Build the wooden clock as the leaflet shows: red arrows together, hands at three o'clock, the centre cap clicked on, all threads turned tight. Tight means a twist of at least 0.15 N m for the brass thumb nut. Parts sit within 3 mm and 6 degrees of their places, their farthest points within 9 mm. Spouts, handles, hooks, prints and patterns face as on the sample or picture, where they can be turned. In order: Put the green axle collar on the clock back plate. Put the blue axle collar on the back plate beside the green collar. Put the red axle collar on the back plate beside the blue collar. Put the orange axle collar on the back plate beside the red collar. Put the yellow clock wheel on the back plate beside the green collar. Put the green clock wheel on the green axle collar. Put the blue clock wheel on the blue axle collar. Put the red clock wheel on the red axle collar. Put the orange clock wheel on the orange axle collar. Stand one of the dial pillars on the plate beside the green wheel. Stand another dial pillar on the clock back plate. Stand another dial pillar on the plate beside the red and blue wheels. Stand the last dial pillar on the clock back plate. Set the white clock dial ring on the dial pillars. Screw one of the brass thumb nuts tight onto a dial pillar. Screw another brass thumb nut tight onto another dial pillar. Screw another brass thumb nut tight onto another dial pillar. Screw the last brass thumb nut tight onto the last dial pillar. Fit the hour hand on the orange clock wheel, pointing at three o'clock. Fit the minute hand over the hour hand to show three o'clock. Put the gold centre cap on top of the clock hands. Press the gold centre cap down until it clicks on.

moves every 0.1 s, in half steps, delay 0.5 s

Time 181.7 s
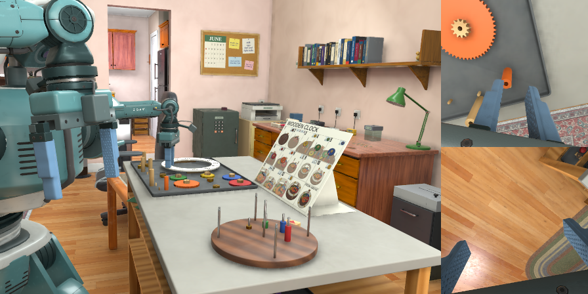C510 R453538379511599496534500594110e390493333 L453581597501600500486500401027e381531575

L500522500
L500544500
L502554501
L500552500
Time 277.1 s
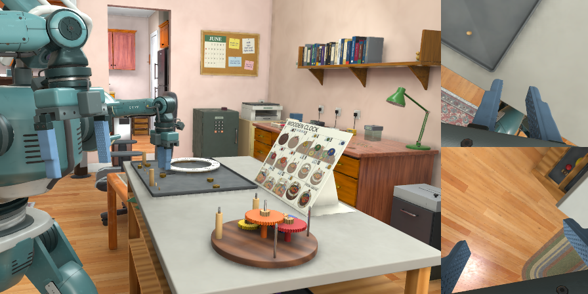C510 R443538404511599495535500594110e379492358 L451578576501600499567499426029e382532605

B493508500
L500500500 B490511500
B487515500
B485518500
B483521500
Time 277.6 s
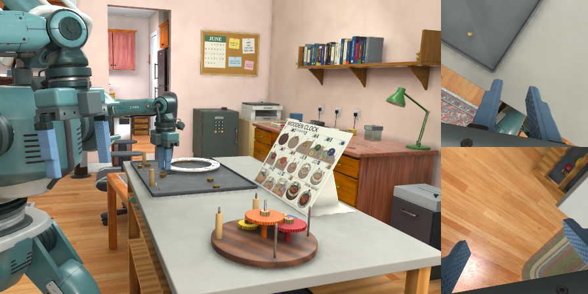C510 R443538404511599496535500594110e379492359 L451578576500600499567499426029e382531605

B481523500
B478526500
B476528500
B474530500
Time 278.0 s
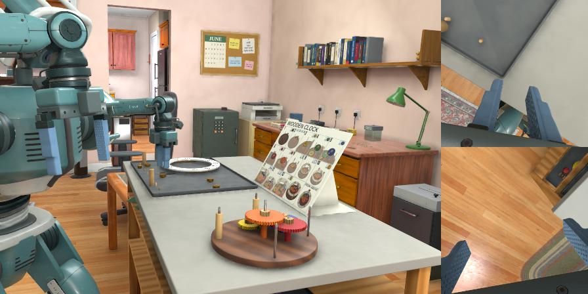C510 R441538410511599496535500594110e377492365 L449578582500600500567499426029e380531611

B472532500
B471534499
B470536499
B469536500
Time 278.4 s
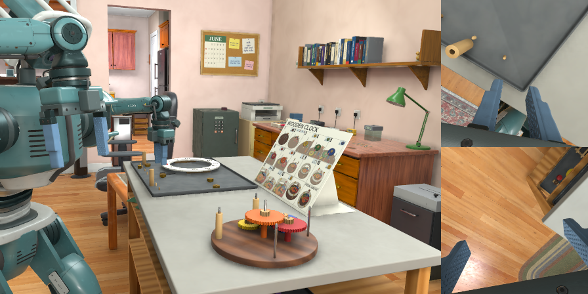C510 R437538422511599496535500594110e373492377 L445578594500600500567499426029e376531624

B468537500
B468538500
B467539500
B467539500
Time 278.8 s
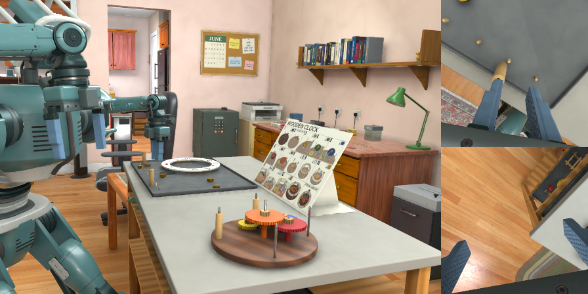C510 R430538440511599496535500594110e366492395 L438578612500600499567499426029e369531641

B468538500
B468537500
B468537500
B469536500
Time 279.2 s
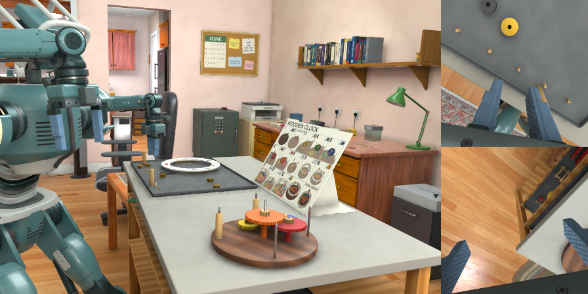C510 R423538460511599495535500594110e359492415 L431578632501600499567499426029e362531662

B470535500
B472533500
B474531499
B476529499
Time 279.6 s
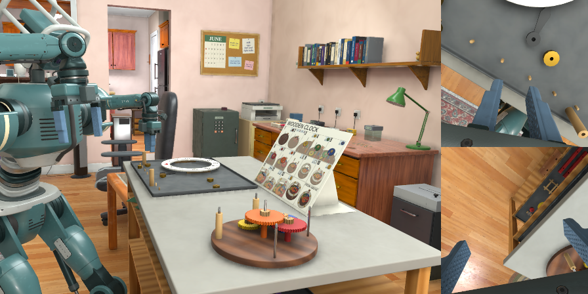C510 R415538481511599495535500594110e351492436 L424578653500600499567499426029e354531683

B477526500
B479524500
B482521500
B485518500
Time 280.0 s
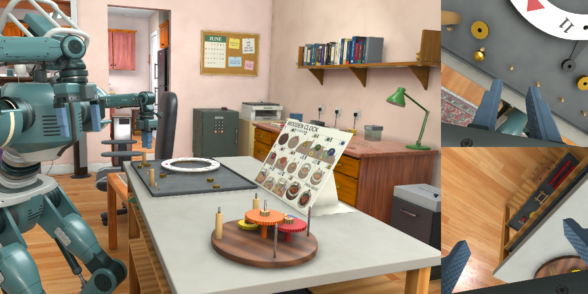C510 R408538501511599495535500594110e344492456 L417578673501600499567499426029e347531702

B487515500
B489513500
B492510500
B495506500
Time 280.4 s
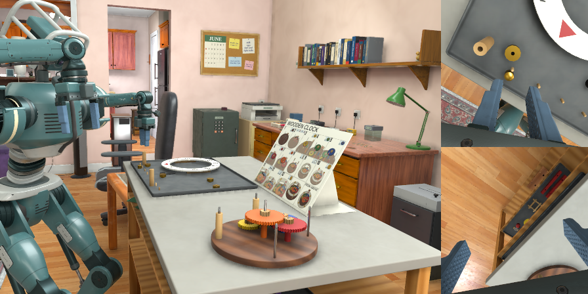C510 R403538515511599495535501594110e339492470 L411578687501600499567499426029e342531717

hold
hold
hold
hold
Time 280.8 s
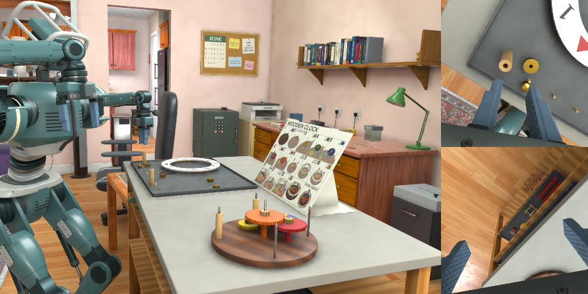C510 R400538524511599495535500594110e336492479 L408578696501600499567499426029e339531725

hold
L502522510
L505544517
L503552513
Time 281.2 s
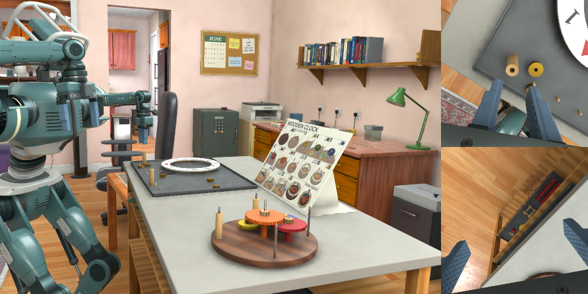C510 R399538526511599495535500594110e335492481 L408578698501600499567499426029e339531727

L501552506e497504500
L500542503e502506501
L500528500e502502501
L501512498e500502500
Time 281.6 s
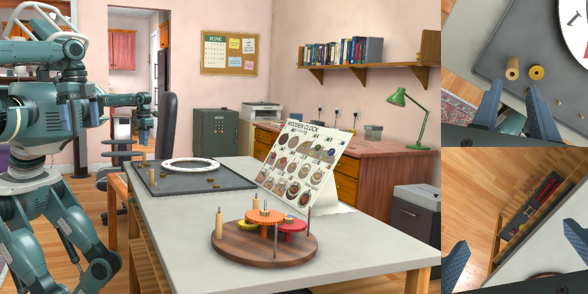C510 R399538526511599495535500594110e335492481 L408581699500600499567499426029e338531727

hold
L500500500
L500500500500500500471
hold
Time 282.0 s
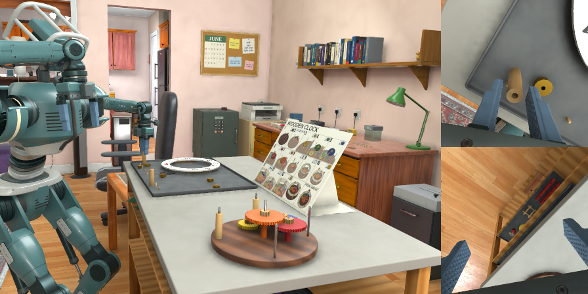C510 R399538526511599495535500594110e335492481 L409591700500600499567499426029e338532727

hold
hold
hold
hold
hold
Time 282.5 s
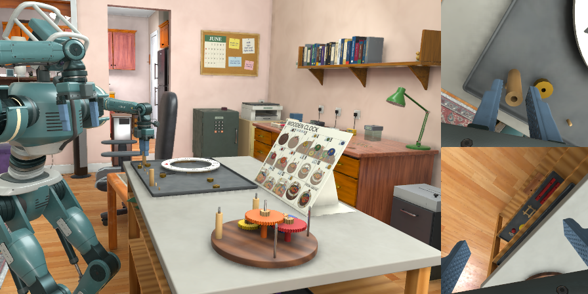C510 R399538526511599495535500594110e335492481 L409592700501600499567499426027e338532727

hold
L500472500
L508444496
L538444487
L570458477e591502524
L588468471500498500500e613506522
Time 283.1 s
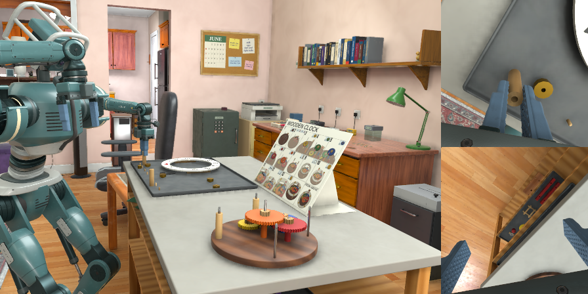C510 R399538526511599495535500594110e335492481 L409592700501600499567499426016e338532727

L592474469
L589480469
L589480469
L589482469498498499500
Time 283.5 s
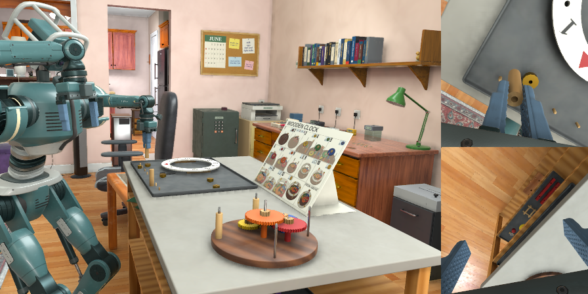C510 R399538526511599495535500594110e335492481 L414582698501600499567499426016e342531728

L592482469
L591484470501498498500
L589486469
L589486469
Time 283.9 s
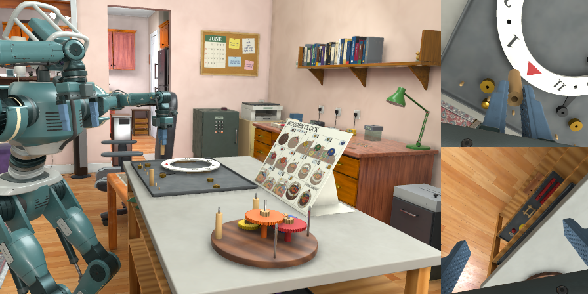C510 R399538526511599495535500594110e335492481 L434577692500600500568500426016e367531731

L591488470500498500500
L588490471
Re502500501 L581494473e566494453
L560502479
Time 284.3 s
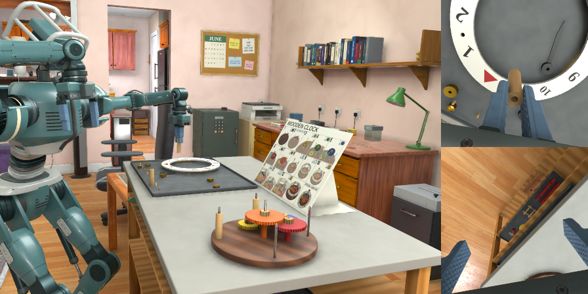C510 R399538526511599495535500594110e335492481 L454573685500600499569499427016e389530727

L538508487
L518508497
hold
hold
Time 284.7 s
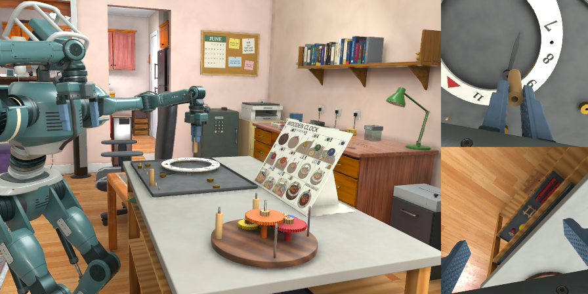C510 R399538526511599495535500594110e335492481 L473570678500600499569500428016e408531718

hold
hold
B501499500
B503496500
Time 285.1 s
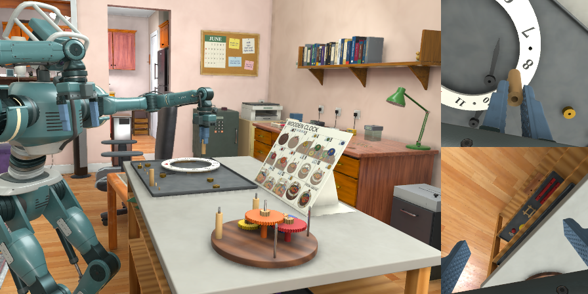C510 R399538526511599495535500594110e335492481 L481571676501600500569499428016e416530712

B506493500
B508491500
B510489500
B512486500
B515484501
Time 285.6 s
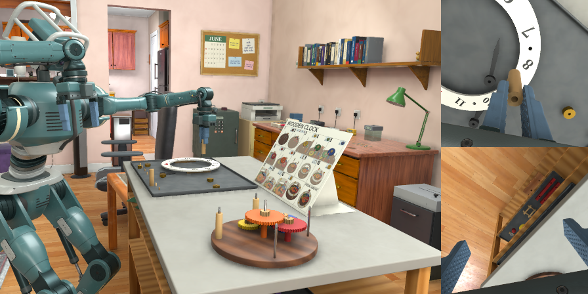C510 R399538526511599495535501594110e335492481 L481571676501600500569499428016e416530712

B517482501
B518480500
B520477500
B522475500
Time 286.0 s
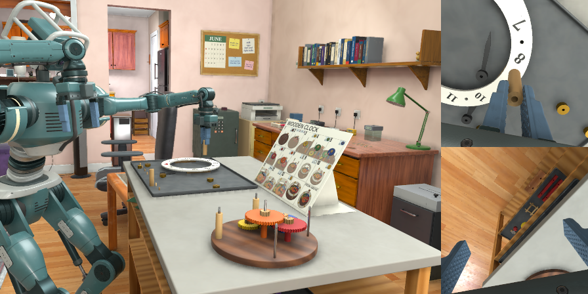C510 R401538520511599495535501594110e337492476 L483571670501600500569499428016e417530707

B524473501
B526472501
B527470500
B528468500
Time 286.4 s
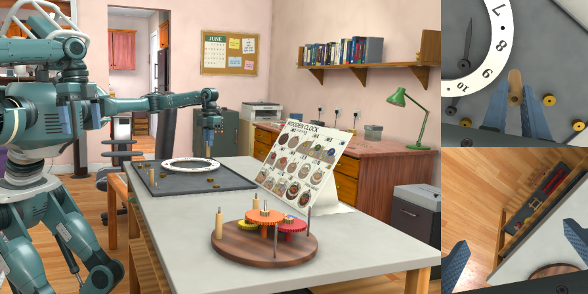C510 R405538510511599495535501594110e341492466 L487571660501600500570499428016e421530697

B530467501
B531465501
B532464500
B533464500
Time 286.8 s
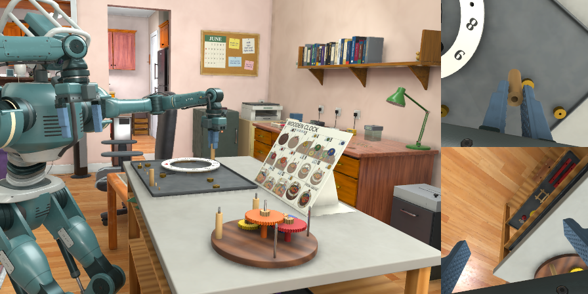C510 R411538495511599495535501594110e347492451 L493571645501600500570499428016e427530683

B534463501
B534461501
B535460501
B536460500
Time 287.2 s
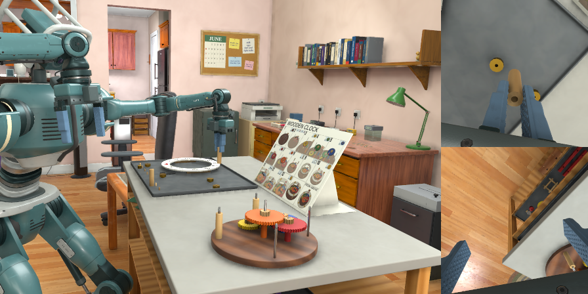C510 R419538476511599495535501594110e354492433 L500571626501600500570499428016e433530664

B535461500
B535462501
B535461501
B535461501
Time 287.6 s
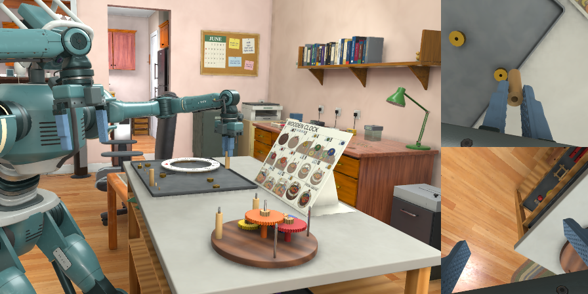C510 R427538455511599495535501594110e362492412 L508571606501600500570499429016e441530644

B535461501
B534462500
L500500500 B533463500
B532464501
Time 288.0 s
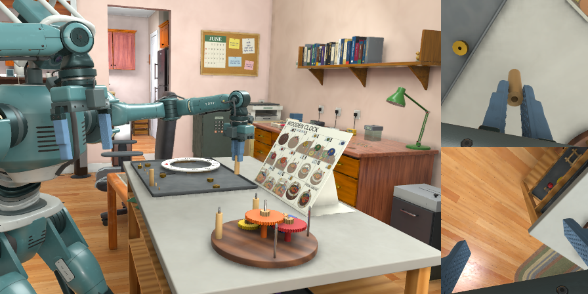C510 R436538434511599495535500594110e371492391 L516571584501600500570499429016e450530622

B531465501
B530467501
B529468500
B528469500
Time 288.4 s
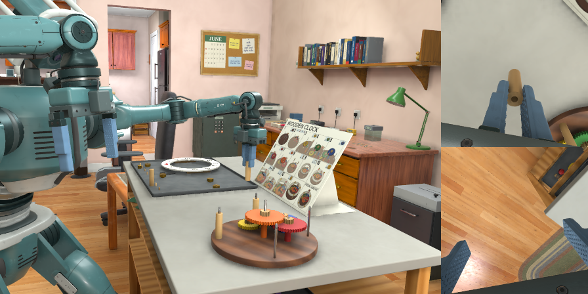C510 R445538412511599496534500594110e380492369 L525571563501600500570499429016e458530601

B526471500
B525472501
B523474501
B521476500
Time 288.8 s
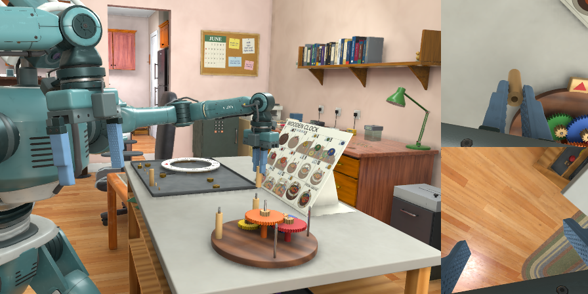C510 R452538393511599496534500594110e388492349 L532571544501600500570499429016e466530581

B519479500
B517481500
B516483501
B514485501
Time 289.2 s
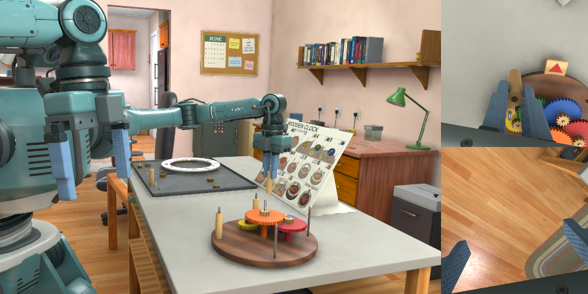C510 R459538377511599496534500594110e395492333 L538571528501600500570499429016e472530565

B511487500
B509490500
B507493500
B504495500
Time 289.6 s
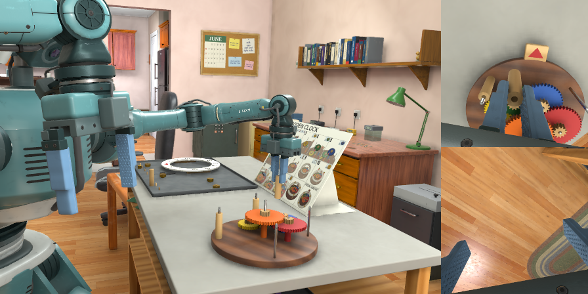C510 R463538365511599496534500594110e400492321 L543571517501600500570499429016e477530553

B502497500
hold
hold
L503500497
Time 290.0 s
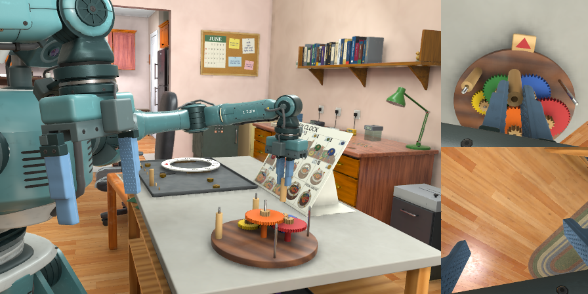C510 R466538359511599496534500594110e403492314 L545571510501600500571499429016e480530546

L511490483
L525480466
L536474449500502500500
L540472440
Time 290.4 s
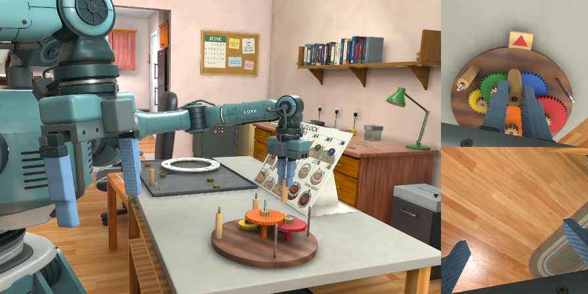C510 R467538358511599496534500594110e404492312 L546571509501600500571499429016e480530544

L540474440
L537482448
L526494462
L516504477501502498500
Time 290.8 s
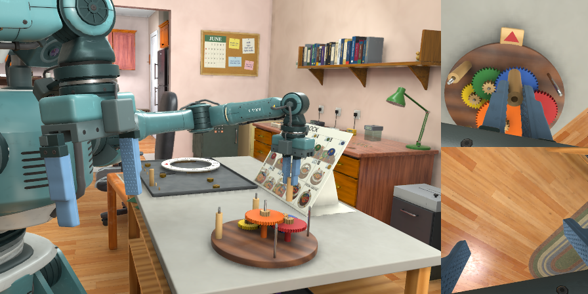C510 R467538358511599496534500594110e404492312 L550568504501600500570499429016e484530541

L509504489
hold
hold
hold
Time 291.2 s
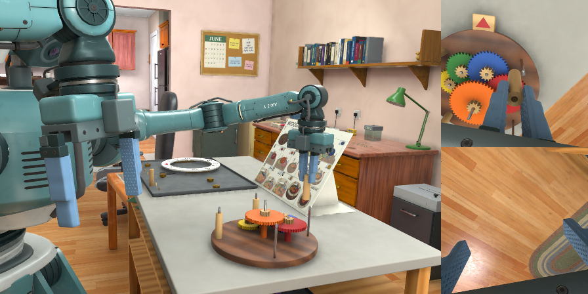C510 R467538358511599496534500594110e404492312 L558563492501600500570499429016e494527529

L499504502
L500508500
L500510500
L500510500
L500512500
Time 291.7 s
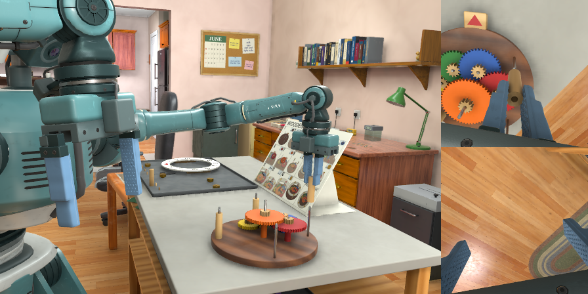C510 R467538358511599496534500594110e404492312 L560564489501600500569499428016e496527526

L500512500
L500512500
L500510500
L498506499
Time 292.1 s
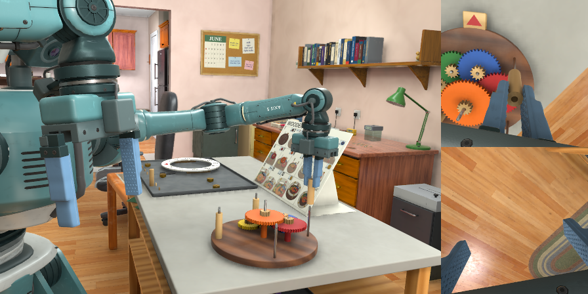C510 R467538358511599496534500594110e404492312 L559566490501600500569499428016e495528526

hold
L500500500
hold
L500502500
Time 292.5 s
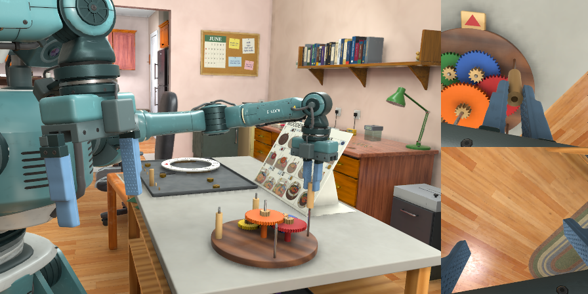C510 R467538358511599496534500594110e404492312 L560568490501600500569499428016e495529527

L500514500
L500530500
L500538500
L500540500
L500542500
L500542500
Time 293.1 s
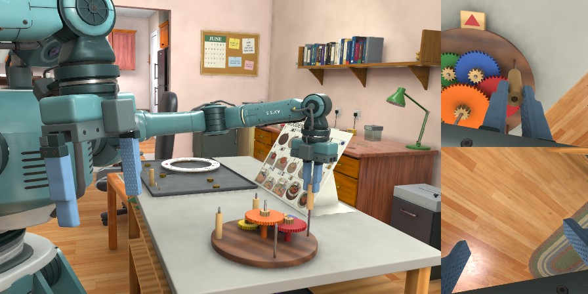C510 R467538358511599496534500594110e404492312 L559569489501600500569499428016e495529527

L500538500
L500536500
L502528501
L502520501500500500510
